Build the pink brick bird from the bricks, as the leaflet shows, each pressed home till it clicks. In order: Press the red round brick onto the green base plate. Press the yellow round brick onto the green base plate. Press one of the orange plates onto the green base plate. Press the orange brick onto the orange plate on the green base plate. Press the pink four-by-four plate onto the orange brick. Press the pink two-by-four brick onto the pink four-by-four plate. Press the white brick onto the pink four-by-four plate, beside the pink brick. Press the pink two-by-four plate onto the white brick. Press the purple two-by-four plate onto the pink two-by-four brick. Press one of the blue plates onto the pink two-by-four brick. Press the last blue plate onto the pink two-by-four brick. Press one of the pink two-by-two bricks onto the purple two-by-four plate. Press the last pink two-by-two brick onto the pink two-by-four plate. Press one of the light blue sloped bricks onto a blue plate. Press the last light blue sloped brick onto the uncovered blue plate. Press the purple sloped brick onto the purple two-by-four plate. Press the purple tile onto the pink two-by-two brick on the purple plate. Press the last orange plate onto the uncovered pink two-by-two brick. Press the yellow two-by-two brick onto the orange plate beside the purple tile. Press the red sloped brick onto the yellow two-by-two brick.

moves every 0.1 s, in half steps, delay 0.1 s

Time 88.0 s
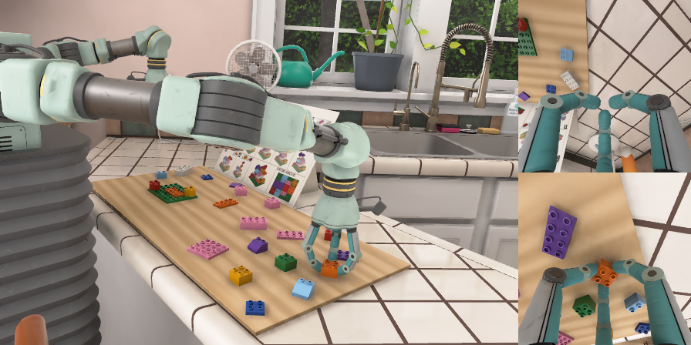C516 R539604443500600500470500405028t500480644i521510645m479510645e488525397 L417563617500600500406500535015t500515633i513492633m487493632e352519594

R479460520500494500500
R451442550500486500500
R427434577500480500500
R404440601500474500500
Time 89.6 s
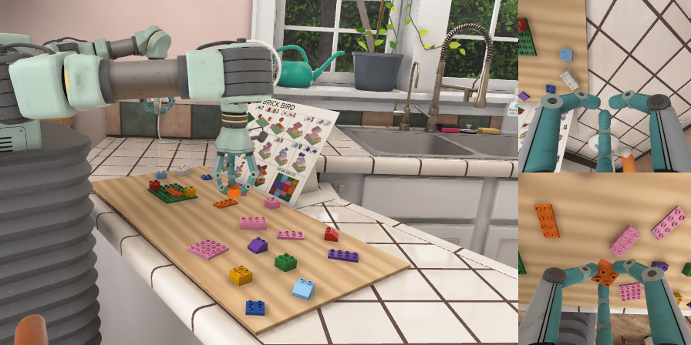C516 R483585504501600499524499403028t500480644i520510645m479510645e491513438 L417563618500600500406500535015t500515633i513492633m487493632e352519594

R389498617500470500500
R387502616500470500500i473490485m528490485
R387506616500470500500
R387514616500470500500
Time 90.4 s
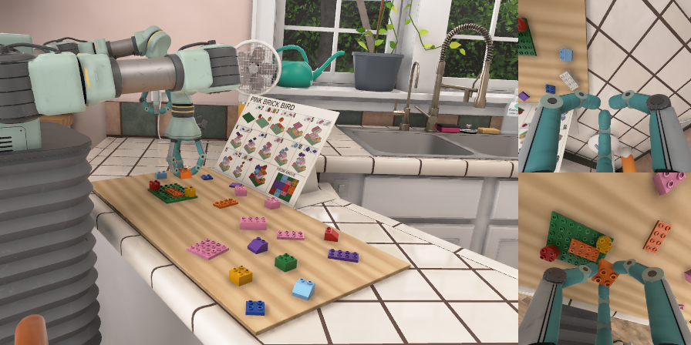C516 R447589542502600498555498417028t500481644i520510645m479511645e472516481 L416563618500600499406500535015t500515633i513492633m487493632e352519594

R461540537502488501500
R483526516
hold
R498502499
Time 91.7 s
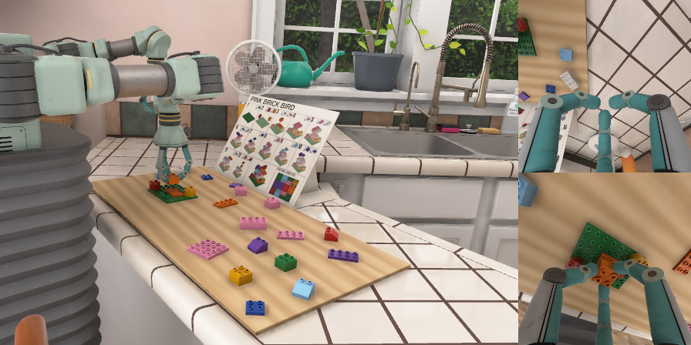C516 R441596550502600499561498421028t500481644i520511645m479511645e467520487 L416563618500600499406500535015t500515633i513492633m487493632e352519594

hold
hold
R500498496
hold
Rt500513494m529490484
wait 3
Rm528491485
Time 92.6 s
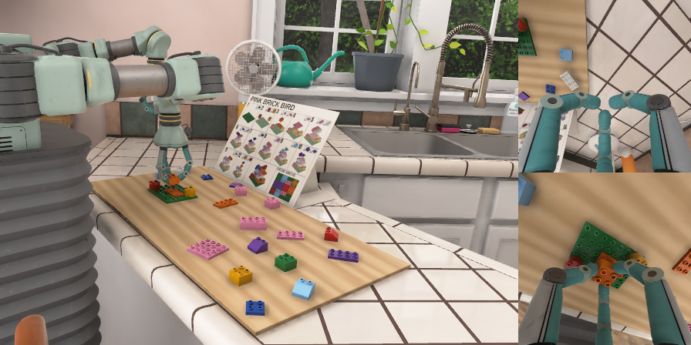C516 R441596549502600499561498421028t500481644i520511645m479511645e468520487 L416563618500600499406500535015t500515633i513492633m487493632e352519594

hold
Rt500512494i473491485
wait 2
R499504497i472491485m529491484
R501512498497500501500
R501520498
R499520497
R499514497
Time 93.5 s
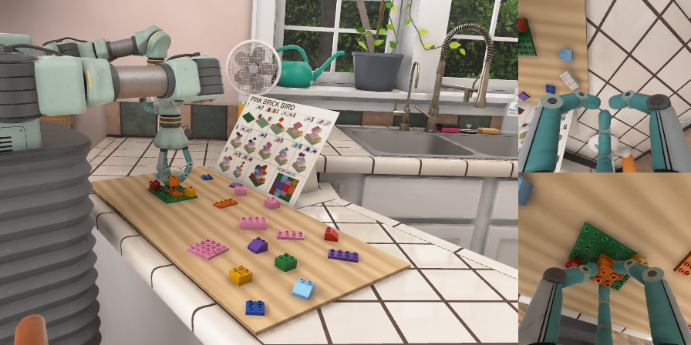C516 R441598549502600498561497421028t500481644i520511645m479511645e467522487 L416563618500600499406500535015t500515633i513492633m487493632e352519594

R499508497
R499504497
R500504496
hold
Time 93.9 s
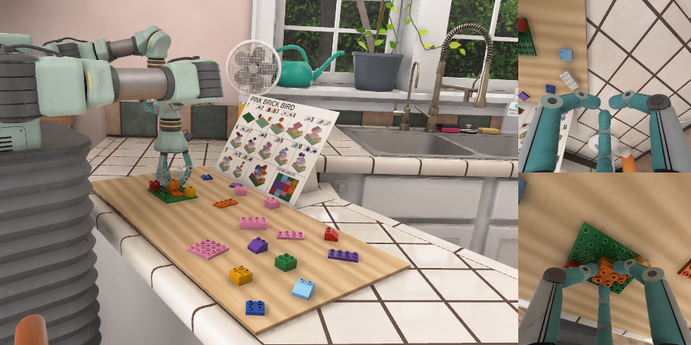C516 R441600549502600498561497421028t500481644i520511645m479511645e467523487 L416563618500600499406500535015t500515633i513492633m487493632e352519594

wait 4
R499498497t500511495
hold
hold
R499504497501500498500
R499510497499502497500
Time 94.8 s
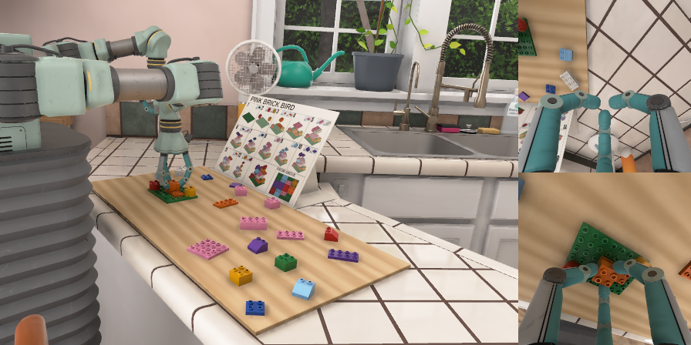C516 R441600549502600498561497421028t500481644i520511645m479511645e467523487 L416563618500600499406500535015t500515633i513492633m487493632e352519594

R499518497
R499522497
R499522497
hold
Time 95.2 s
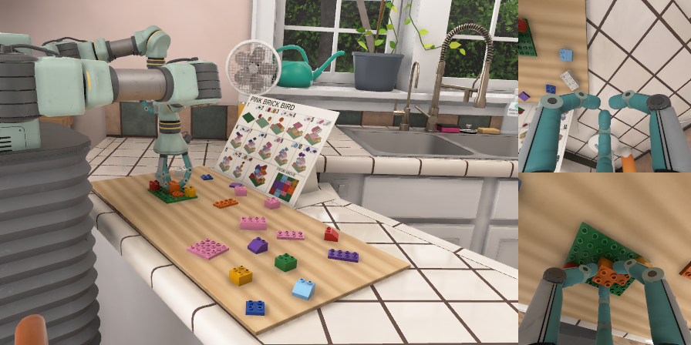C516 R441602549503600498560496420028t500481644i520511645m479511645e466524488 L416563617500600500406500535015t500515633i513492633m487493632e352519594

hold
R500506496t500511495i480489490m520489490
R500498496t500504499i493496498m507496498
Rt500499500i500501500m500501500
R499498497t500498500i501502500m499502500
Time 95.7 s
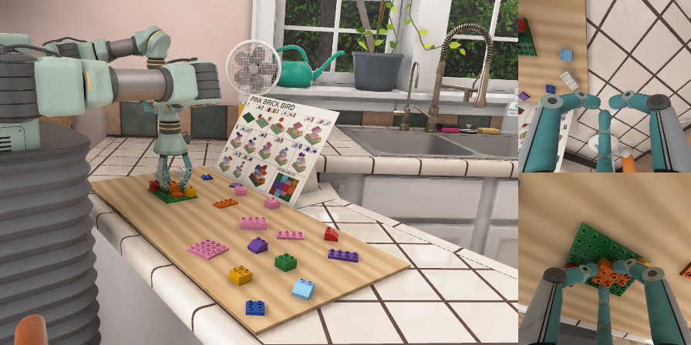C516 R441601549503600497560496420030t500480644i521511646m478511646e466524488 L416564618500600499406500535015t500515633i513492633m487493632e352519594

R499496497t500497500i502502500m498502500
R499490497t500496500i503502500m498502500
R498474496t500486501i512507500m489508500
R501456491t500477502i518511501m482512501
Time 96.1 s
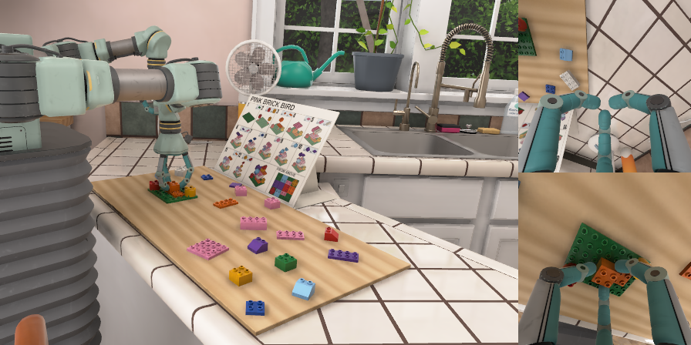C516 R441601549503600497560496420041t500474645i526514646m474514646e466523488 L417563618500600499406500535015t500515633i513492633m487493632e352519594

R509448470502496501500t500476502i518511501m482511501
R522450441502494501500
R541460398502490501500t500492500i506504500
R553470366502488501500
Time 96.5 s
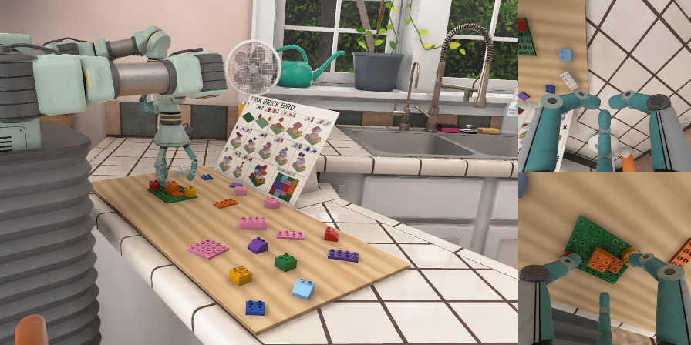C516 R444593542503600498562497422083t500451647i543524647m457525647e472517481 L416563618500600499406500535015t500515633i513492633m487493632e352519594

R562480344499488502500e586484363
R565486336499486502500
R564492333499486502500
R565496336501486503500
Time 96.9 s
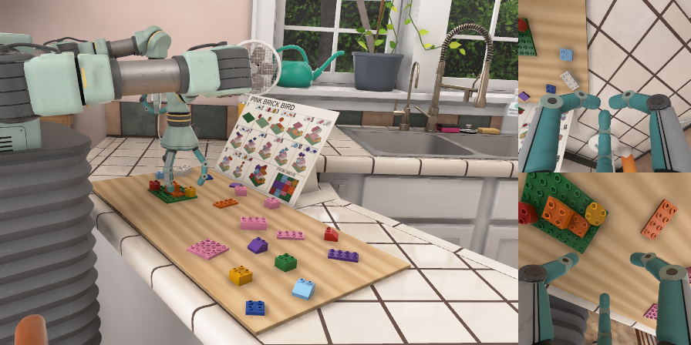C516 R454591517502600499568498427085t500449646i544525647m456525647e486514458 L417563618500600499406500535015t500515633i513492633m487493632e352519594

R563500335501486503500
R563504335499486502500
R563508335499486502500
R564510337499486502500
